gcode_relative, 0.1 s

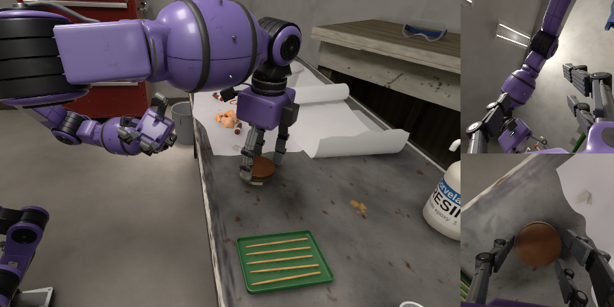R 819 -131 818, 0 0 -100, 71 71 0, 78. L 589 -32 880, 0 -75 66, -54 -55 -63, 94. Camera 657 -597 1169, 17 81 -56, 98 -17 5

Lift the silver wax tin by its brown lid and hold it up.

T1 G91 G1 X0.0 Y-0.1 Z0.0 A0.0 B0.0 C0.0 S60.2
T2 G91 G1 X-0.2 Y-5.4 Z-1.6 A-3.7 B0.6 C-0.8 S94.0
